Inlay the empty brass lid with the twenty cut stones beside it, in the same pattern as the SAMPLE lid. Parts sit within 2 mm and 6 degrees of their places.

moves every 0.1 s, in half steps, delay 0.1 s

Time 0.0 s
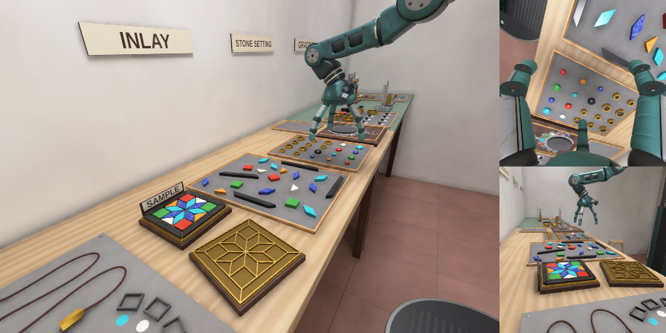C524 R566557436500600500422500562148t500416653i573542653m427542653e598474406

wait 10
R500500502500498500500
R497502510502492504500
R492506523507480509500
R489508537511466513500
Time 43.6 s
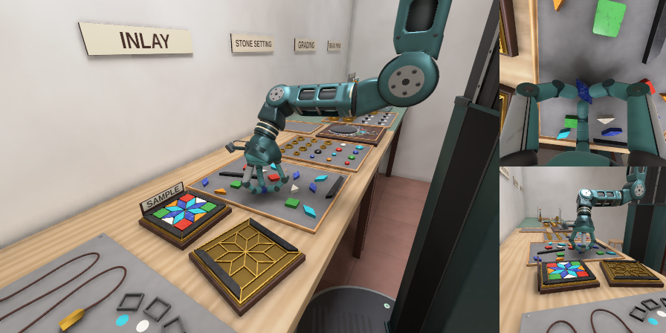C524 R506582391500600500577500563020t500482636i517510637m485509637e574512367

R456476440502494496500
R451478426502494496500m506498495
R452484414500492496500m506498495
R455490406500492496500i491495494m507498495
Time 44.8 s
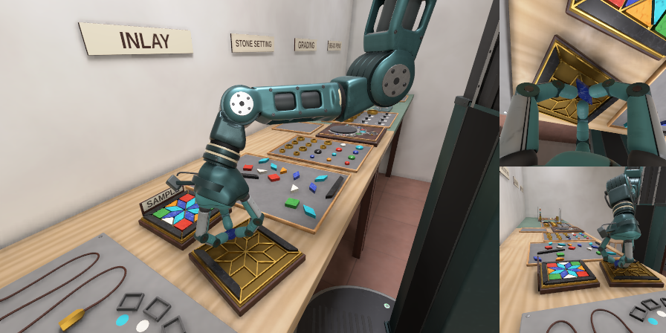C524 R488578339509600504568491573020t500482636i517510637m485509636e559511365

R502502476t500501499i492496494m506499496
R499502492t500501500m506499496
Rm506499496
Ri491495494m506499497
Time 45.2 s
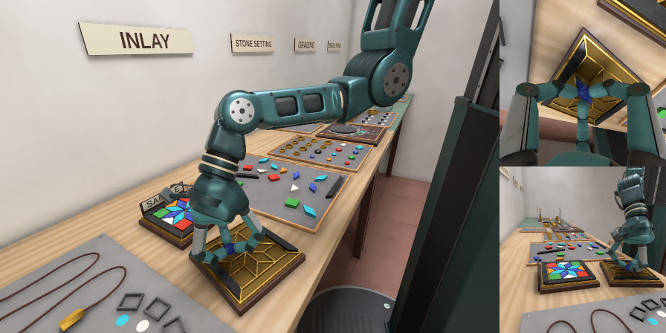C524 R488578332509600504567491574020t500482636i517510637m485509636e557510363

Rm506499497
Rm506499497
Rm506499497
Rm506499497
Rm506499497
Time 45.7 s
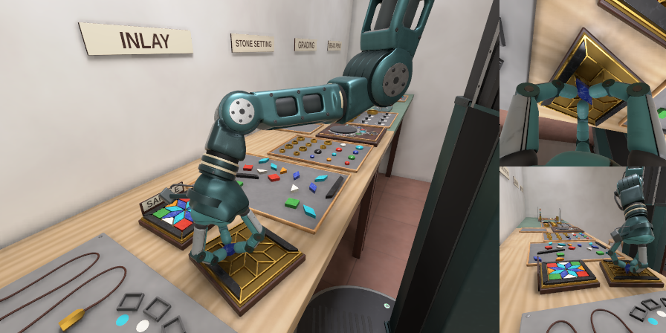C524 R488578332509600504566492574020t500482637i517510636m485509636e557510363

Rm506499497
Rm506499497
R502506500496498504500m506499497
R504512500495496507500m506499497
R502514502495498507500i491495493m506499497
R500510502m506499497
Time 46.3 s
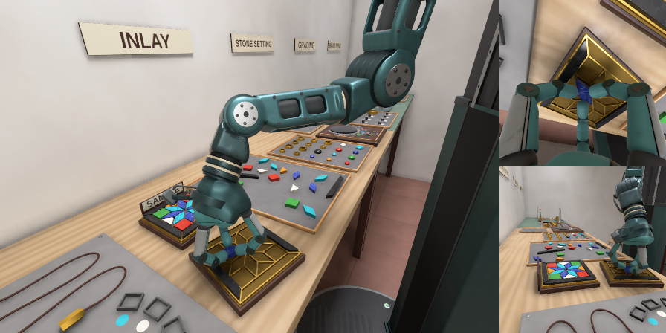C524 R488580332506600501565495575020t500482637i517510636m485509636e558510364

R498504500i491495494m506500497
R496502498m506500497
R496502498499500506500m506500497
R500502500497500510500m506500497
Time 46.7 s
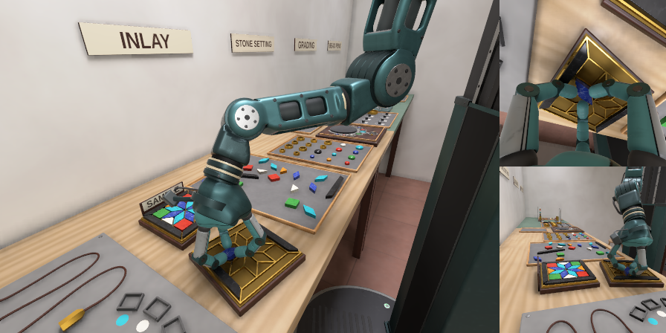C524 R488581332505600500566497575020t500482637i517510636m485509636e559511364

R502502500497500512500t500502499m507499497
R502504500497500510500t500501499m506500497
Rm506500497
Rm506500497
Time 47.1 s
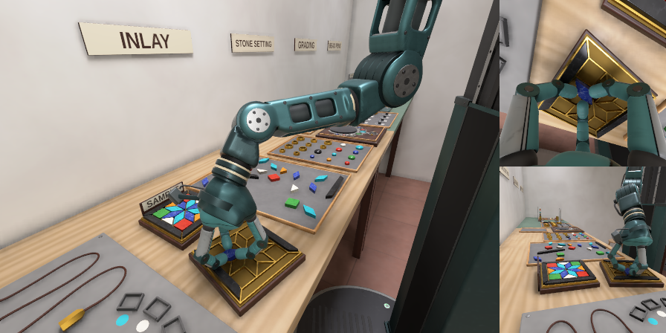C524 R488582332497600498566503575020t500482637i517510636m485509636e563511365

Rm506500497
R500500500m506500497
Rm506500497
Rm506500497
Ri493496495m505500498
Ri498499499m502500500
Rt500499500i501500500m499500500
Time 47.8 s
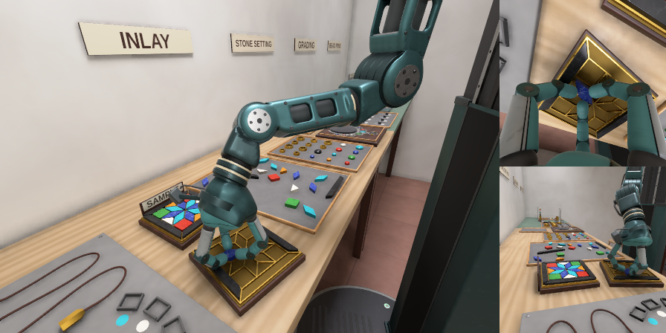C524 R488582332497600498566504575020t500482637i517510636m485509636e563511366

Rt500498500i501501500m499501500
Rt500497500i502501500m498501500
Rt500495500i504502500m495503500
Rt500491500i509505500m491505500
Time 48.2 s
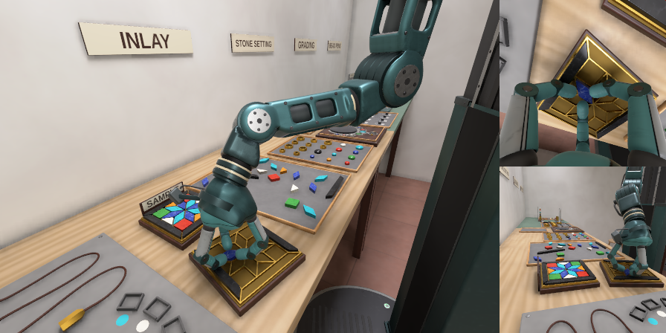C524 R488582332497600498566503575023t500480637i518510636m484509636e563511366

Rt500490500m490506500
hold
Rt500495501
Rt500498500
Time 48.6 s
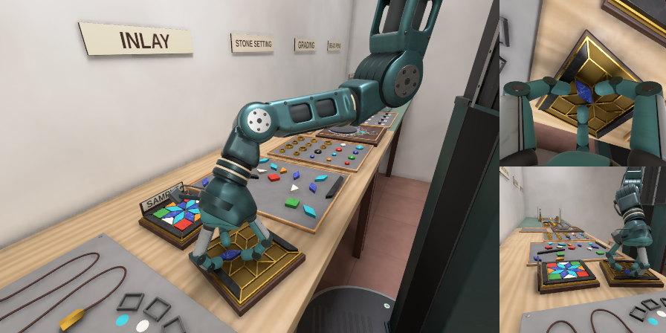C524 R488582332497600498566503575043t500470636i526515636m474515636e563511366

R500494500
R500488502
R499478506
R498472516
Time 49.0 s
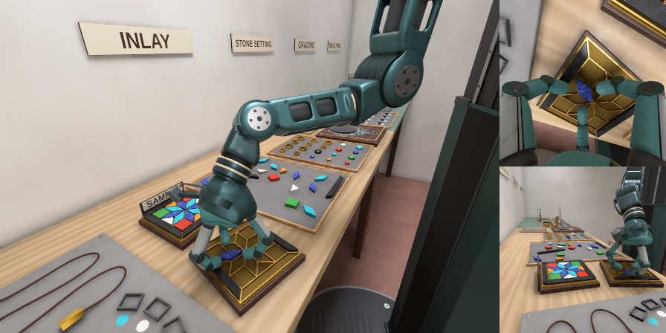C524 R488580332497600498566503575046t500468636i527515636m473516637e563511366

R496472539500502500500t500501500
R494478567500504498500
R495486599500506498500
R499494621500508498500
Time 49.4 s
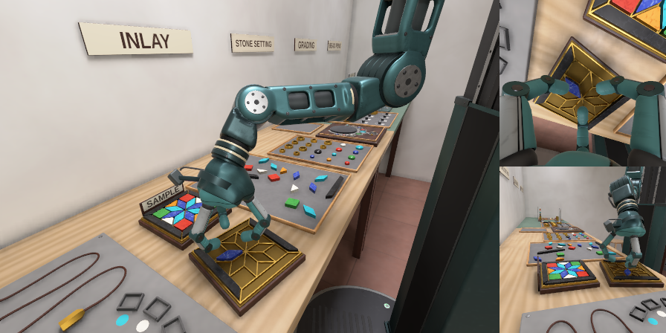C524 R487575340497600498567503574046t500469636i527515636m473516637e565511367

R510500634502510498500
R521500639502510498500
R531500640502510498500
R541500639504512498500
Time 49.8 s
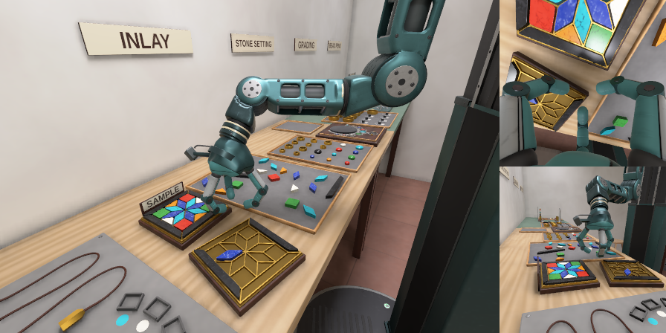C524 R489574366498600498571503570046t500469636i527515636m473516637e567512369

R550500632504512498500
R560500625504512498500
R567502616502512498500
R572504604502510498500
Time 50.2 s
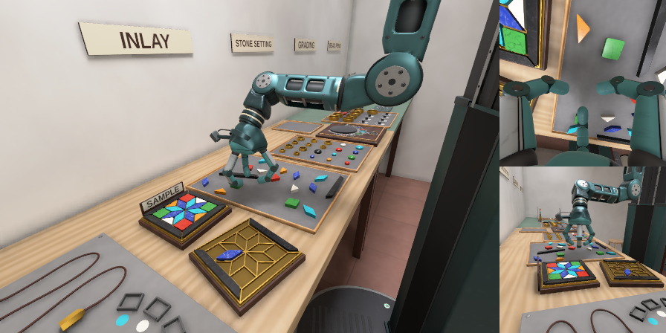C524 R498574393498600499577502564046t500469636i527515636m473516637e569512370

R566510586504510496500
R556516567504508496500
R540524544
R526528526502502498500
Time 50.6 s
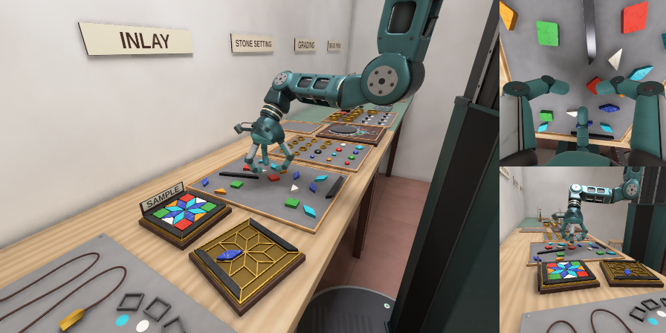C524 R512576412500600499581501558046t500469636i527515636m473516637e569512372

R513526511
R504518504
hold
R500502500
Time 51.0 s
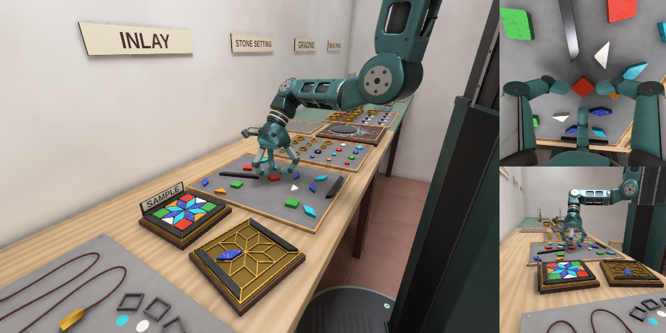C524 R515581415500600500582500558046t500469636i527515636m473516637e568511373

hold
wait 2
R500512500500502500500t500503500i496498500m504497500
R500524500
R500522500t500506500i496498500m504497500
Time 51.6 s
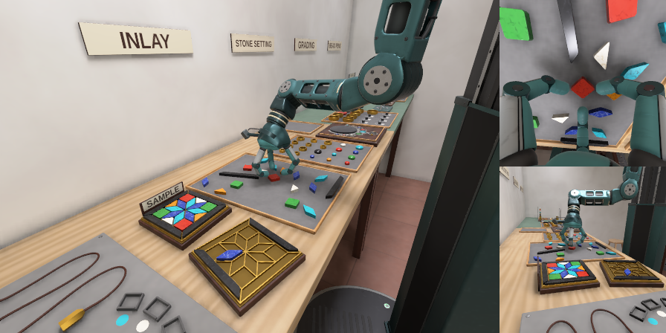C524 R515582415500600500582500557044t500470636i526515636m473515637e568511373

R500512500i496498500m504497500
Rt500504500i496498500m504497500
Rt500503500i496498500m504497500
Rt500503500i496498500m504497500
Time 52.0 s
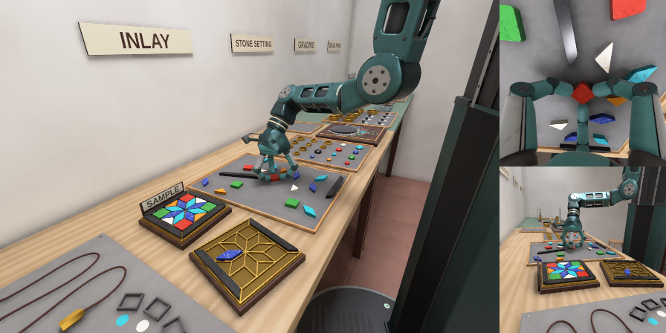C524 R515585415500600500582500557033t500475636i521512636m479512637e568511374

Rt500499499i499499499m501499499
Rt500501498i496497497m504497497
Rt500504497i492496495m508496495
Rt500506497i491495494m509495494
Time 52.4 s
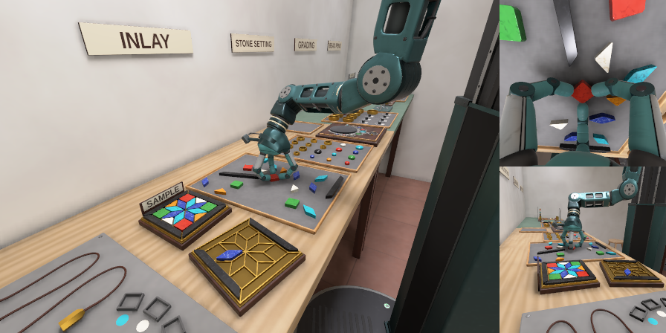C524 R516585415500600500582500557031t500475636i520512637m480511637e568511374

hold
hold
R500498500
R500496500
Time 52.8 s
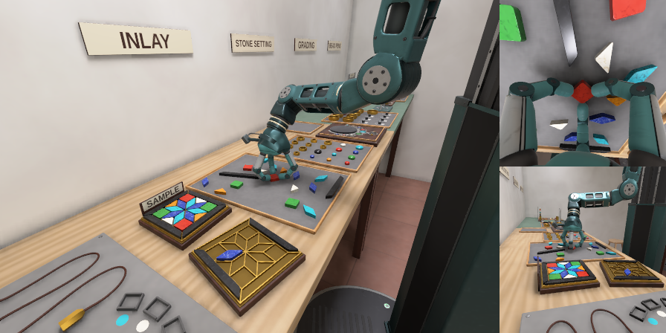C524 R516585415500600500582500557031t500476636i520512636m480511636e568511374

R500492500
R500488498
R495482492
R487478485500498500500
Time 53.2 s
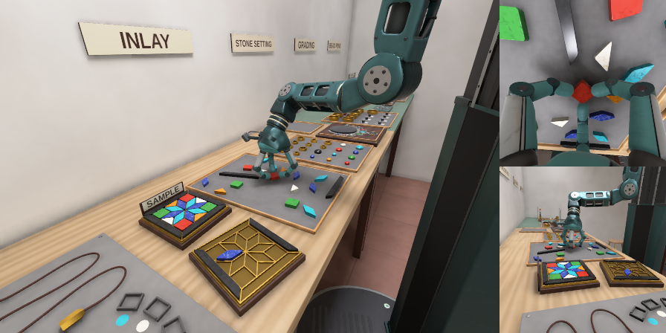C524 R515583415500600500582500557031t500476636i520512636m480511636e568511373

R473476464500492498500
R459474444500488498500
R449476422500484496500
R445478411498484496500
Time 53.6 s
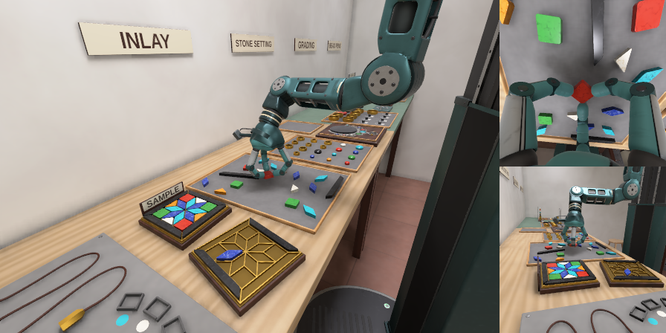C524 R509578406502600501579498562031t500476636i520512636m480511636e569512371

R451484404498482496500i490494494m510494494
R456490400498482496500
R464496395498482496500
R468500395498482496500
